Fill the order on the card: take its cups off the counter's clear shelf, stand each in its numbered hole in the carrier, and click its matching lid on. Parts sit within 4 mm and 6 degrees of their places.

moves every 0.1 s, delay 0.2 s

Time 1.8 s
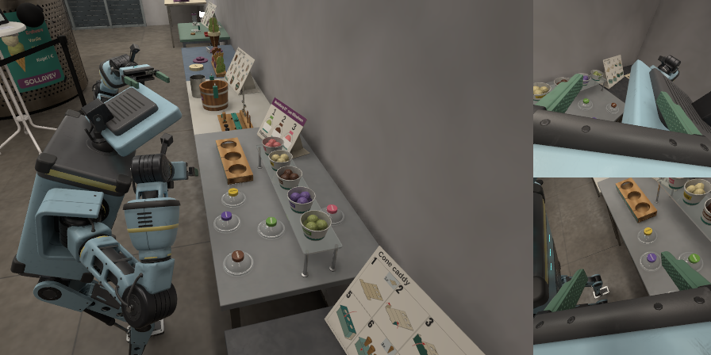C536 R430645454500562579600495504110e431674365 L399605536573508432433490427110e313645618

hold
L499496502
L497489504
L496484514
L494482528
L493487540
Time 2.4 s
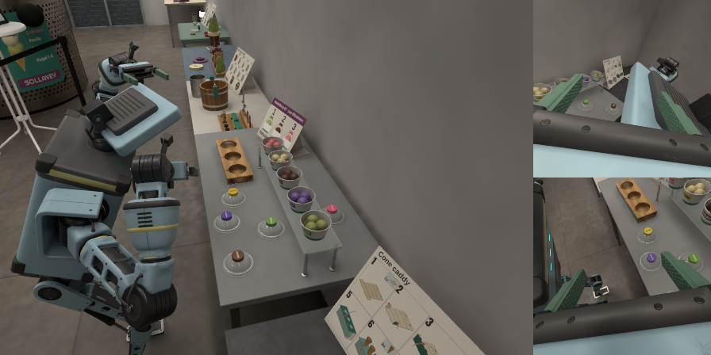C536 R430645453500562579600495504110e431674365 L398601539573508432433491427110e313645618

L494495547
L495501548
L496502547
L497502539
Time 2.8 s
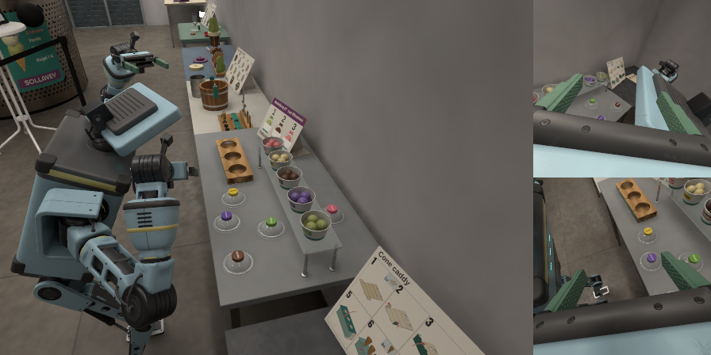C536 R430645454500562579600495504110e431674365 L395598558573507432432491427110e322658623

L497501528
L498501515
hold
L501500501
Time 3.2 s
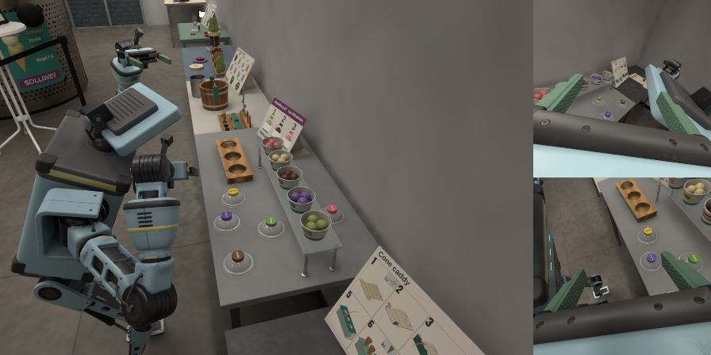C536 R430645454500562579600495504110e431674365 L393598571573507432432491427110e329666625

hold
L500500500
R500497500 L499498499
R499491500e499492501 L498491499e497491499
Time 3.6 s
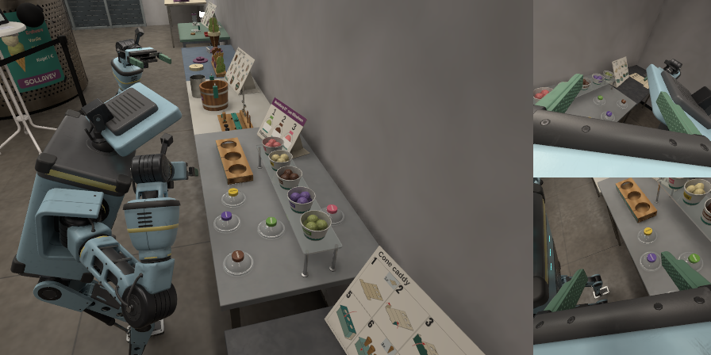C536 R430645454500562579600495504110e431674365 L393598571573508432433491427110e329665624

R498484500500500499500e497484500 L497483500e496484499
R499477499e495477499 L497477500500500499500e496478499
R499473499e497474500 L498473499e492472498
R499471500e498473502 L498471499e487468497
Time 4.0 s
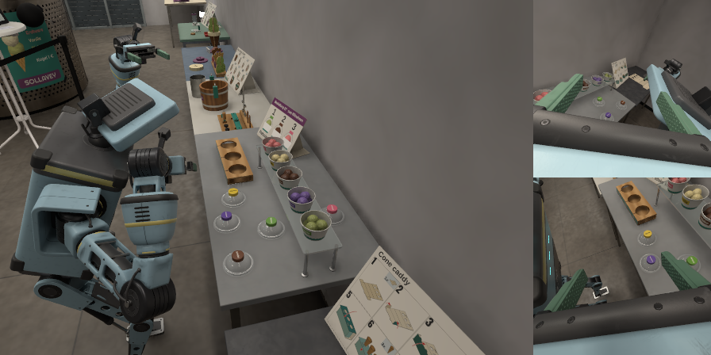C536 R430637453501562579600493504110e431667365 L392590571573507432432491427110e327659624

R499474500500500499500e497476501 L498474500500500499500e489471498
R499478500e494478500 L499477500e493476498
R499479500e493478499 L499478500e494476499
R500480500e491478498 L499480500e495478499
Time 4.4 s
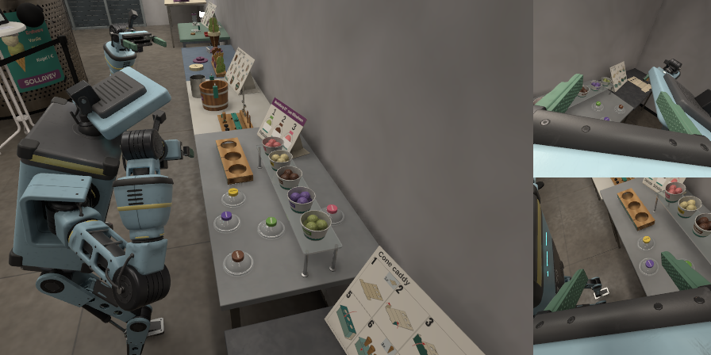C536 R429626453501561579600492504110e429656366 L391578570573506432432492427110e322646623

R500480500e490479498 L500480500e493477498
R500479500e489478498 L501479500e489474497
R501483500e488480498 L503482501e489475497
R503491501500500501500e486485497 L505490501500500501500e494483498
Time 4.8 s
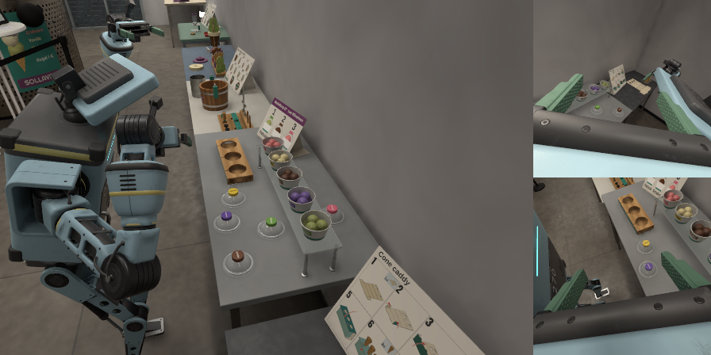C536 R429617453501561579600492505110e425646365 L391570570573506432432492427110e318635622

R504499501500500502500e490494498 L507499502500500502500e497491499
R504502501e497500500 L506503501500499502500e498497500
R502503500 Le499500500
hold
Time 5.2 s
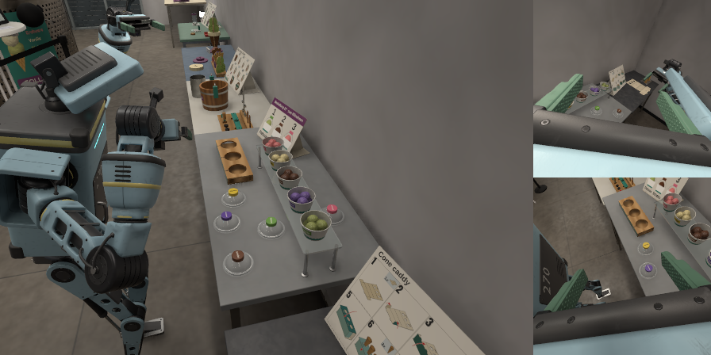C536 R431616454499561579600495505110e421643364 L394569571573508432433490427110e317631622

hold
L498498500
B501501500
B502504499
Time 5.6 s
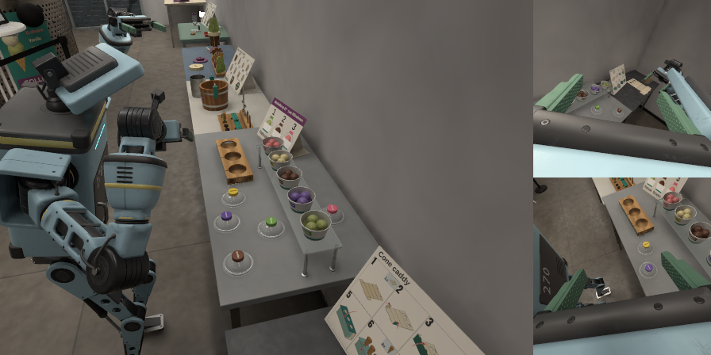C536 R430616454500561579600494505110e421643364 L393568571573508432433490426110e316630622

B503509497
B504513496
B506516496
B508519495
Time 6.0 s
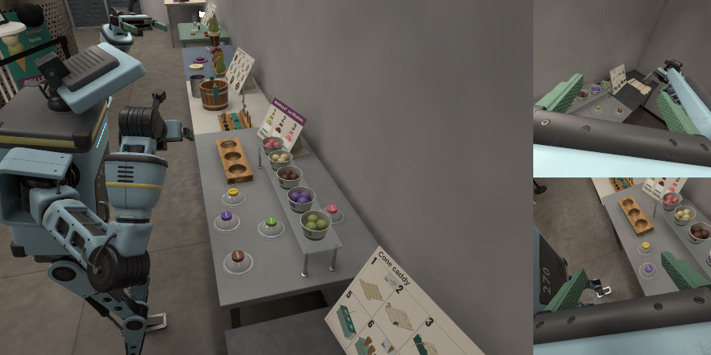C536 R431616456500561579600494504110e421643367 L395568574573508432432491427110e317630625

B509523494
B510526493
B511528492
B512531491
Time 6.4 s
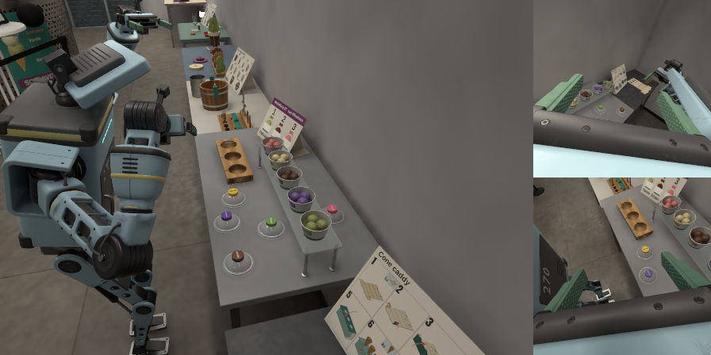C536 R432616465502561579600494502110e421643376 L398568583571508431431491428110e322630636

B513533491
B513535491
B514536490
B514537490
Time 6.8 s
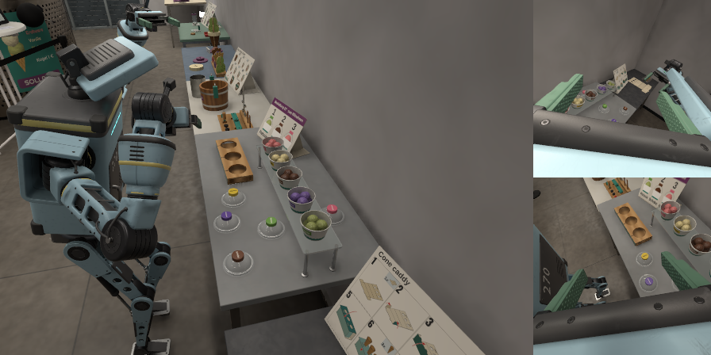C536 R434616479504561579600494499110e420643389 L404568598569508428429490430110e328630651

B515538490
B515538489
B515538489
B515538490
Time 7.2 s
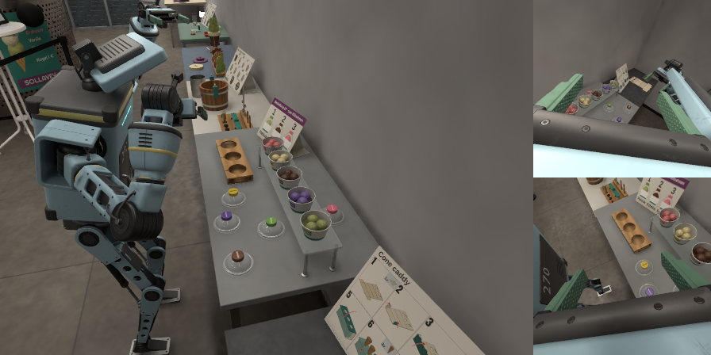C536 R436615492507561579600494496110e420643404 L409568612567508426427491432110e336630669

B514537490
B514536490
B513534490
B513532491
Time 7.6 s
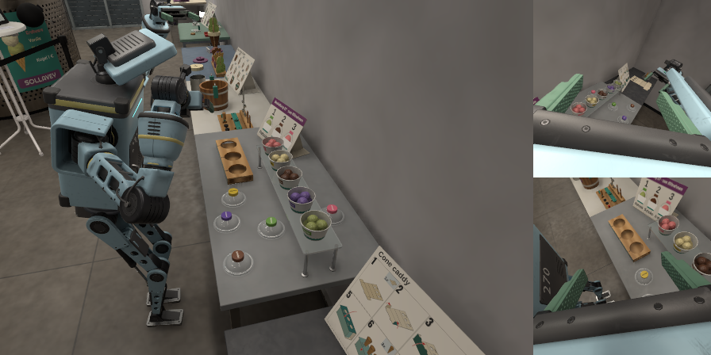C536 R439615506509561578600494493110e420643418 L416568627565508424425490435110e345630686

B512530492
B511528493
B509525493
B508521494
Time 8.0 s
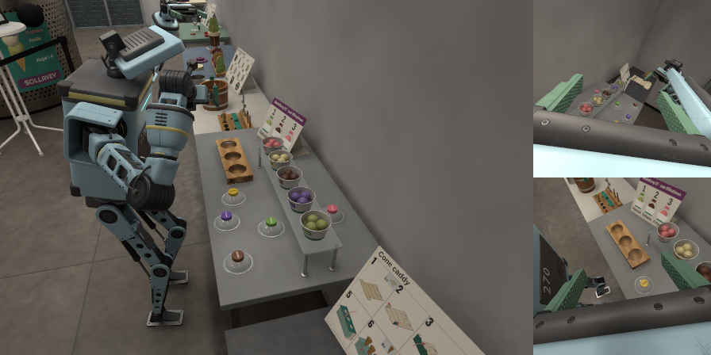C536 R442615518511561578599494491110e421643430 L422568639563508423423490437110e352630700

B507518495
B506515496
B504511497
B503507498
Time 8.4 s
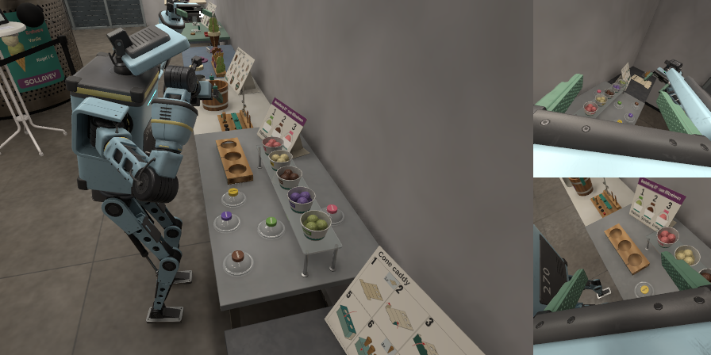C536 R444615525512561578599494489110e421643438 L426568646562508422422490438110e357630708

B501504499
hold
hold
hold
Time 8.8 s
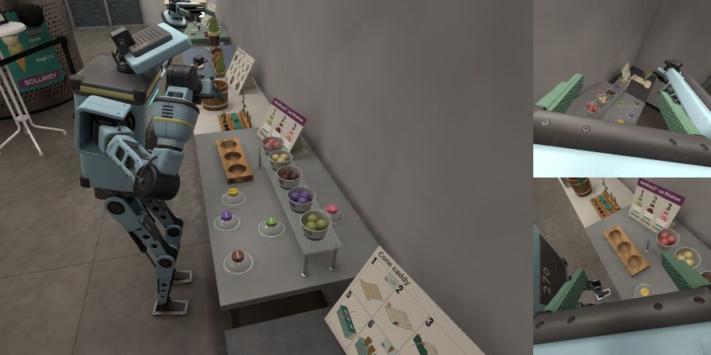C536 R444615526512561578599494489110e421643440 L426568648561508421422491438110e358630710

hold
R507505495500502501500
R515510488499506501500
R525517478499511502500
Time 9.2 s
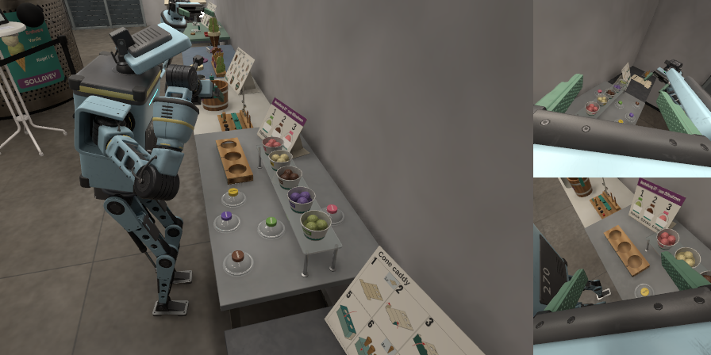C536 R447617525514562578599495486110e421644439 L426568648561508421422490438110e358630710

R534523470499515503500
R537525468498517503500
R537524469498518503500
R535524470498519503500
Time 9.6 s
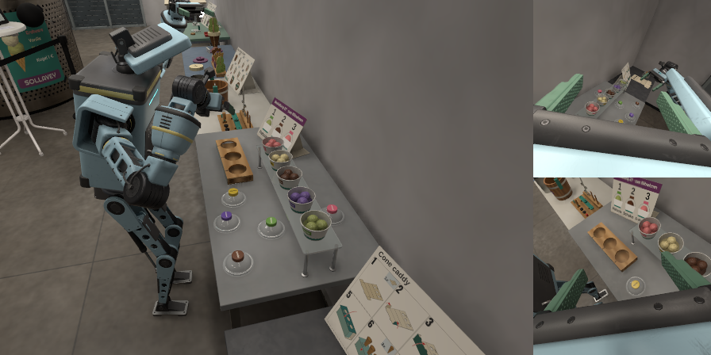C536 R459625514526563573595498468110e413647433 L426568648561508421422491438110e358630710

R533523471498519503500
R531522472498518504500
R531521472498518504500
R530520473498519503500
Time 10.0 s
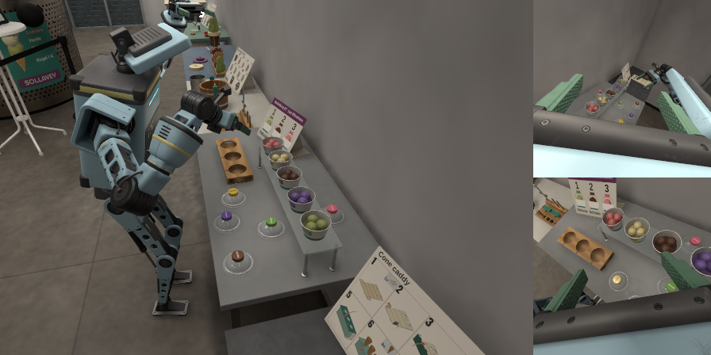C536 R475636501542568560580503441110e407648430 L426568648561508421422491438110e358630710

R529520473498519503500
R528520473498519503500
R528520474498518503500
R528520474498518503500
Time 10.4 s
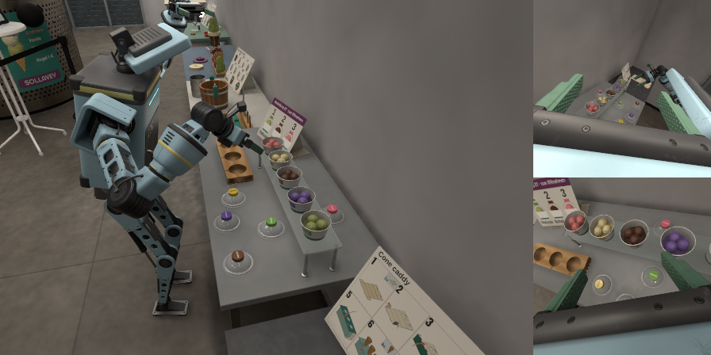C536 R487643490553571547563504423110e405648429 L426568648561508421422491438110e358630710

R527521474498518503500
R527521474498519503500
R527520474498519504500
R527520473498518504500
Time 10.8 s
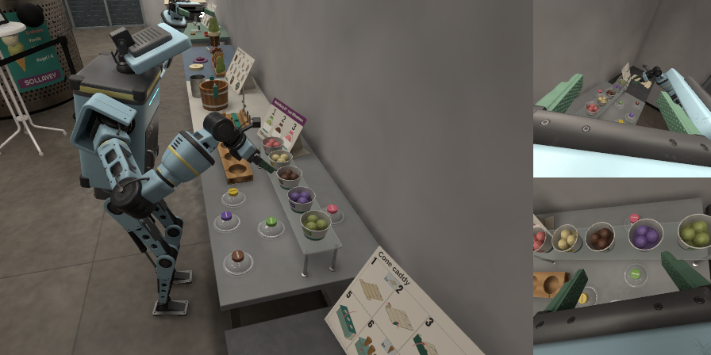C536 R501654478560575527536505407110e408650431 L426568648561508422422491438110e358630710

R528521473498518503500
R528522472498519503500
R529522471498519503500
R530522469498518503500
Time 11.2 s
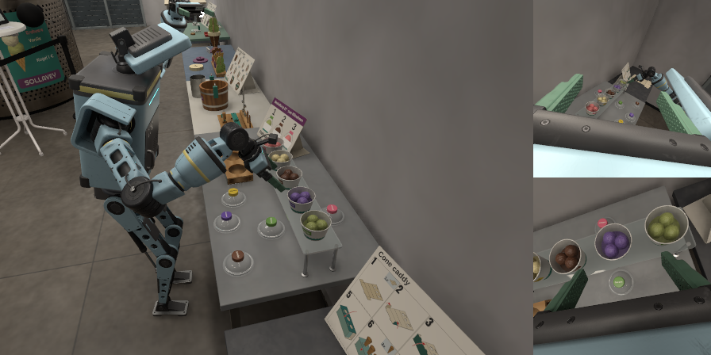C536 R513663465561579509509504400110e414652435 L426568648561508422422491438110e358630710

R531524469498518503500
R532528470498518503500
R531529473498516503500
R524525482498512502500
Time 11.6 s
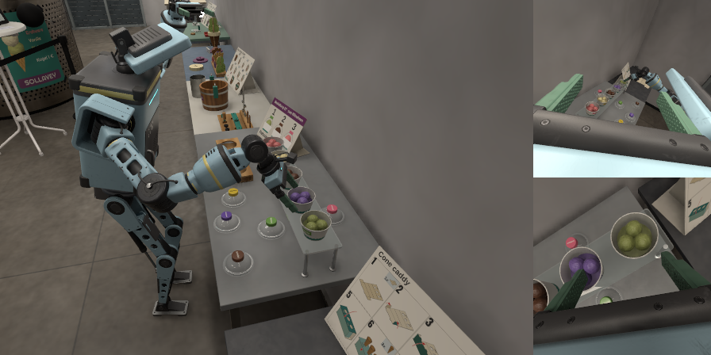C536 R527674452556582491482502402110e423654444 L426568648561508422422491438110e358630710

R516519491498508501500
R507510496
R502502499500501500500
hold
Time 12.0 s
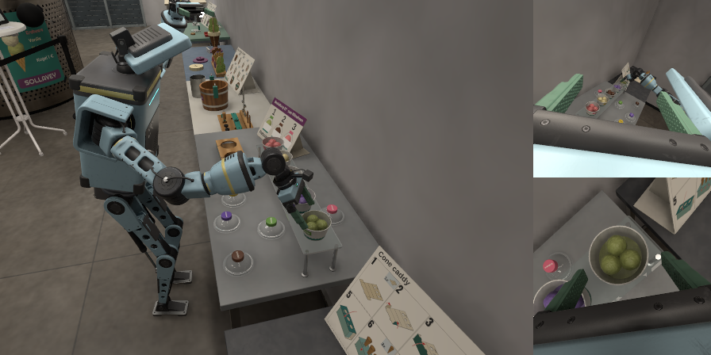C536 R533681448554583484472500404110e429654451 L427568648561508422422490438110e358630710

hold
R506502503
R511504504
R513510502
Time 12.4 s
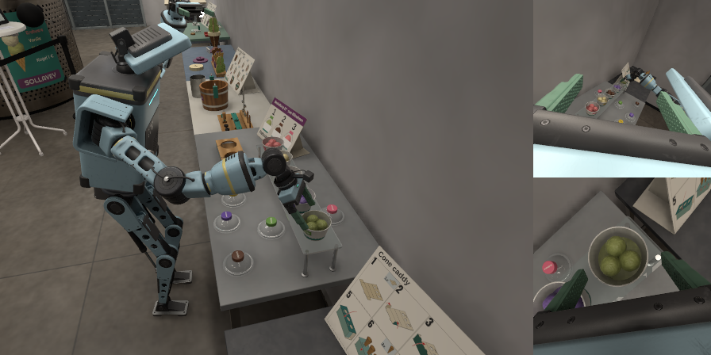C536 R534681448554583485472500404110e430654452 L426568648561508421422491438110e358630710

R513516498
R511517497
R508514497
R504507499
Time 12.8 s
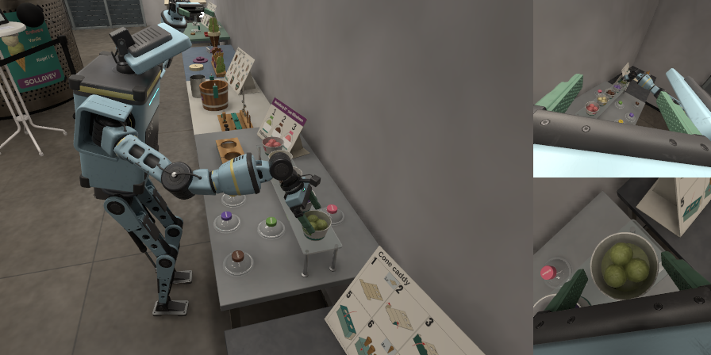C536 R540687448553583485472500404110e434654457 L426568648561508421422490438110e358630710

R501502499
hold
R500500500500500500484
hold
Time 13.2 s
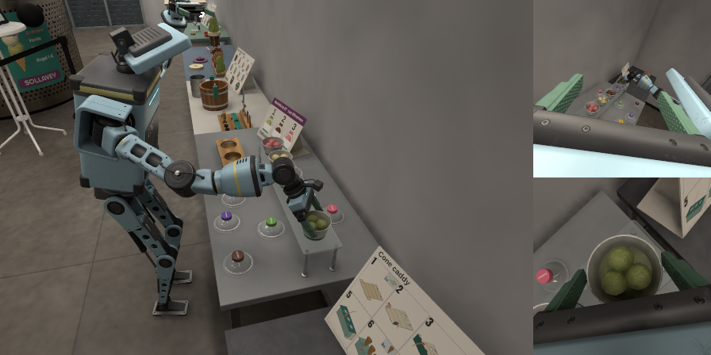C536 R541688448554583485472500404109e435654459 L426568648561508421422491438110e358630710

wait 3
R500500500500500500494
hold
hold
R500491501500499500500
R499480502500498500500
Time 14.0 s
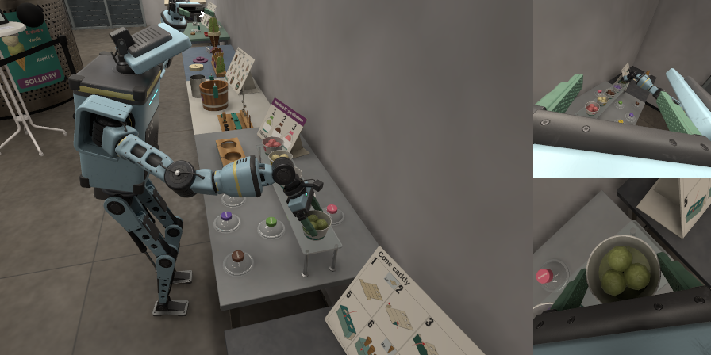C536 R541688448554583485472500404099e435654459 L426568648561508421422491438110e358630710

R495466508500496500500
R488460517500494500500
R481462528500493500500
R475470535500493500500
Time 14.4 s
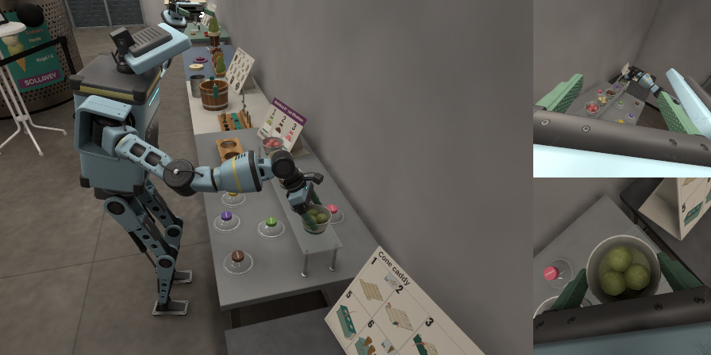C536 R539678451554583487477500403099e434650455 L426568648561508421422491438110e358630710

R472479541501492500500
R471486544501491500500
R471491546501490501500
R471495547500490501500
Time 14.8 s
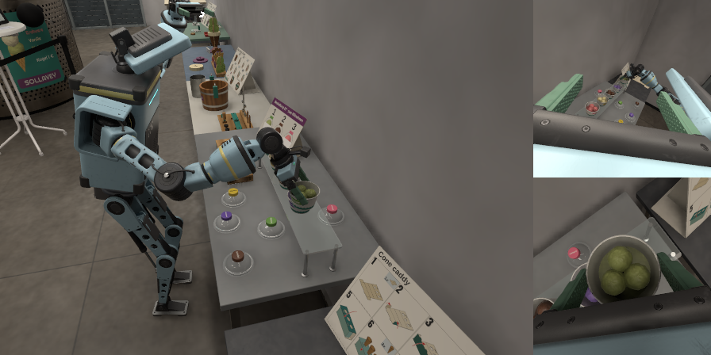C536 R528666466556583493488500401099e429652449 L426568648561508421422491438110e358630710

R472498548500490500500
R473501549501490500500
R474503550501489501500
R474505551501489501500
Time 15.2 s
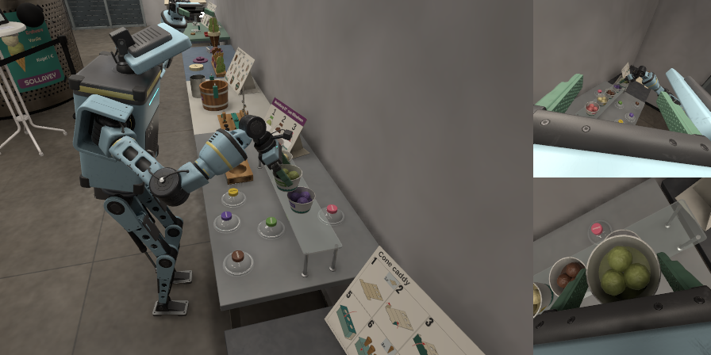C536 R515664486557582501503499400099e427654448 L426568648561508421422491438110e358630710

R474507551500489500500
R475507550500488500500
R476508550501488500500
R477509550501488501500
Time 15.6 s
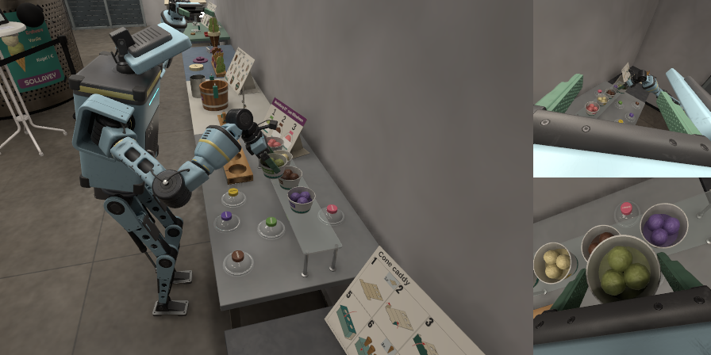C536 R504667508555583510519499402099e429658452 L426568648561508421422491438110e358630710

R477510550500488501500
R477511550500488500500
R477512550500489500500
R478512550500489500500
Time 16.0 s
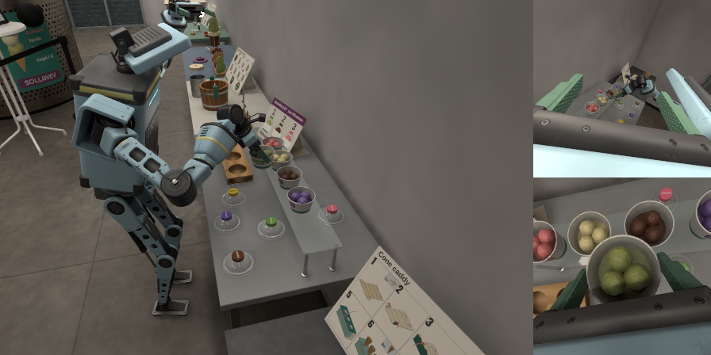C536 R493671529552583520537500407099e432662460 L426568648561508421422491438110e358630710

R478512549500488500500
R478512549501488500500
R478513550501488500500
R478514550500489500500
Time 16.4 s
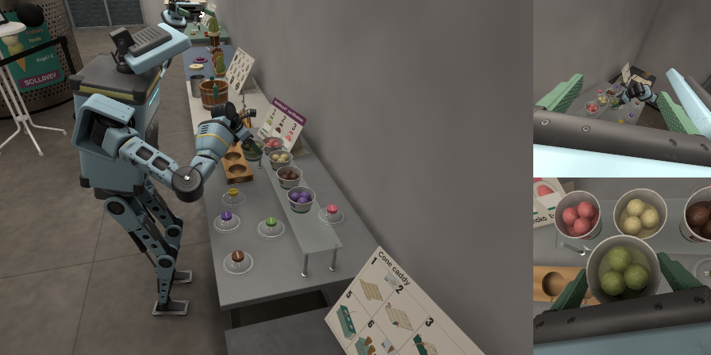C536 R483677551548583529552500415099e437666471 L426568648561508421422491438110e358630710

R478513550500489500500
R479513549500489500500
R479514549500489500500
R479514549501489500500
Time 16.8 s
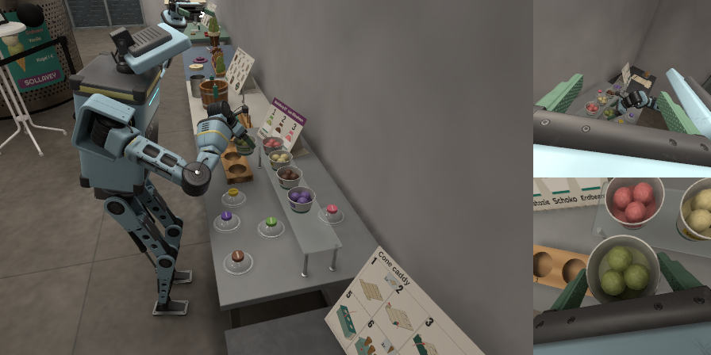C536 R474682572542583537566500425099e439670485 L426568648561508422422491438110e358630710

R479513549501490500500
R479513549500490500500
R479513549500490499500
R479513549500491499500
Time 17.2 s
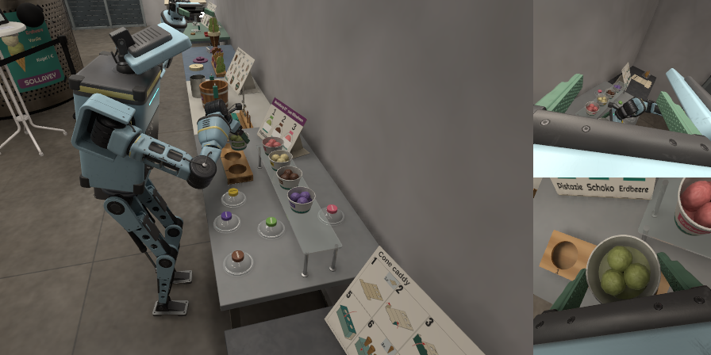C536 R465689594535583543577500436099e440672501 L426568648561508422422491438110e358630710

R479514549500491500500
R480515549501491500500
R481517547501492500500
R482519543500493500500
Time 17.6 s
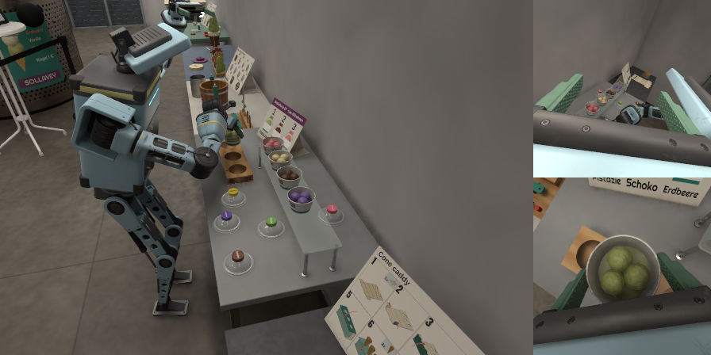C536 R456695615530583547585500447099e437673518 L426568648561508422422491438110e358630710

R486518530500495500500
R492516517501497500500
R497509506
R500503501
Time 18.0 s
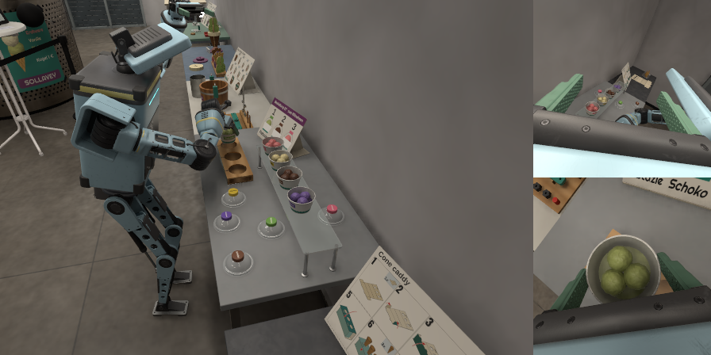C536 R449703631525583550589500455099e433675529 L426568648561508422422491438110e358630710

hold
hold
R501505505
R501512509
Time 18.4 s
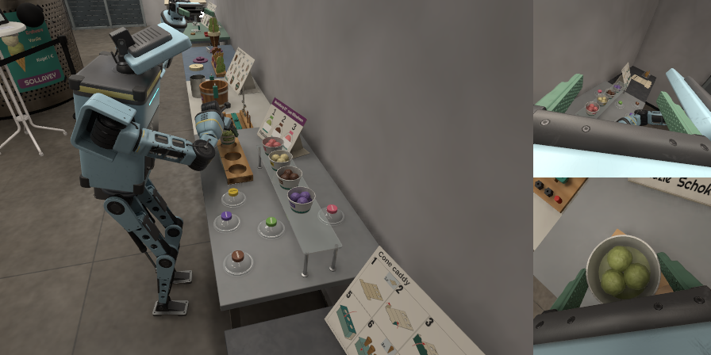C536 R448705632525583550590500456099e433675529 L426568648561508421422491438110e358630710

R501520507
R500524502
R500520499500499500500
R500514499
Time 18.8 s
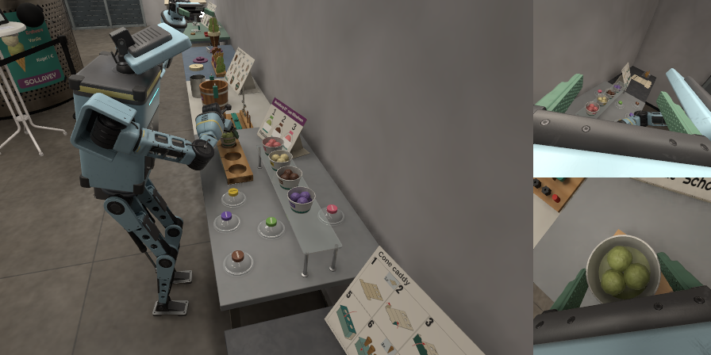C536 R449711635525583550590500456099e431677531 L426568648561508421422490438110e358630710

R499509500500500500500
hold
hold
hold
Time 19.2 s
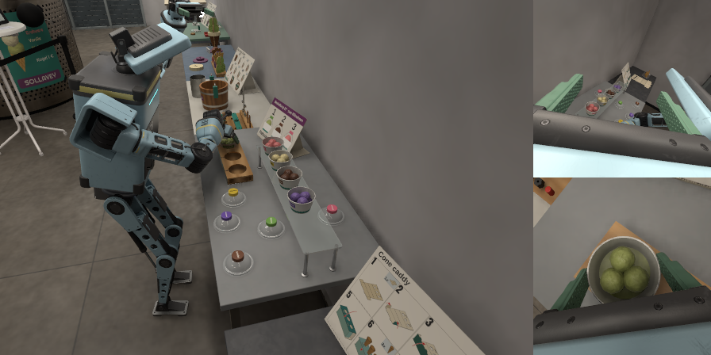C536 R449717635525583550590500456097e430679531 L426568648561508421422490438110e358630710

hold
R500500500500500500513
hold
hold
